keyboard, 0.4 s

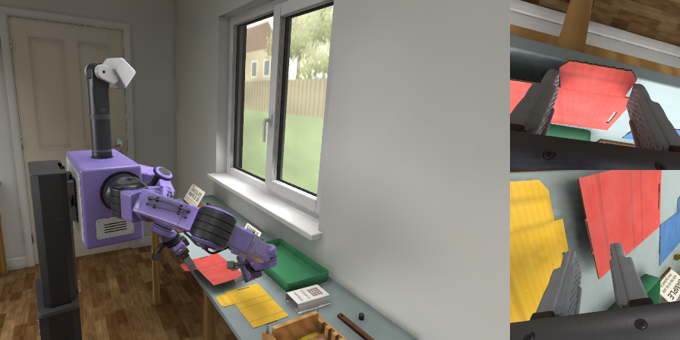R -38 638 1101, -43 67 60, -39 -74 55, 32. L -244 672 1227, 40 87 29, -58 0 82, 69. Base. Camera 1486, 1 22 98, 100 -4 0

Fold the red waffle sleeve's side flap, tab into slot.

R> a15 f24 w22 L> i1 x3
